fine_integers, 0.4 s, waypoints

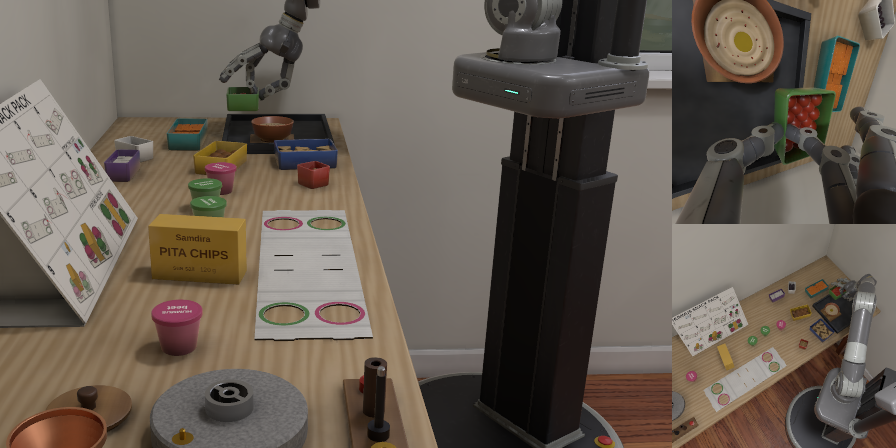R 257 -700 123, 39 -20 -90, 78 -44 44, 0, tips 0 -12 175, 30 95 176, 0 9 178, -30 95 176. Base. Camera 1252 1099 521, -53 -77 -35, -83 56 2
25720,-70018,12340,23610,13891,3369,0,0,-1204,17501,3034,9503,17596,0,869,17753,-3035,9502,17597,0,0,0

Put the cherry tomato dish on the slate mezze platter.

25766,-70137,11856,23499,13871,3330,0,0,1005,16395,3034,9546,17586,0,-2733,15513,-3034,9545,17587,-1,0,-3
